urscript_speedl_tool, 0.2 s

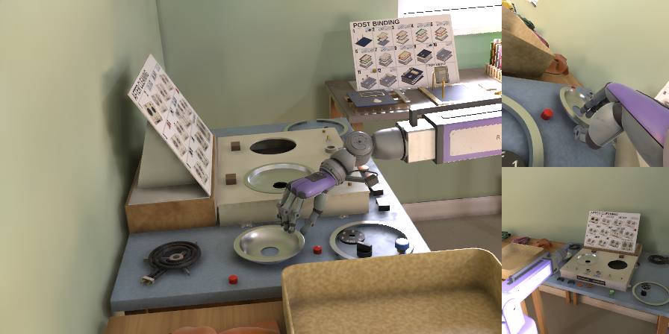R 54 624 1113, -37 89 -25, -75 -45 -48, 24, tips 15 28 122, 21 67 123, 4 67 123, -12 67 119, -28 69 108. Base. Camera 662, -3 39 92, 100 8 0

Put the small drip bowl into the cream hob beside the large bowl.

speedl(in_tool([0.003, -0.003, 0.037, 0.00, 0.00, 0.00]), a=5)
rq_move(188)
set_thumb([0.000, 0.000, 0.000])
set_index([0.000, 0.000, 0.000])
set_middle([0.000, 0.000, 0.000])
set_ring([0.000, 0.000, 0.000])
set_little([0.000, 0.000, 0.000])
set_base([0.000, 0.000, 0.00])
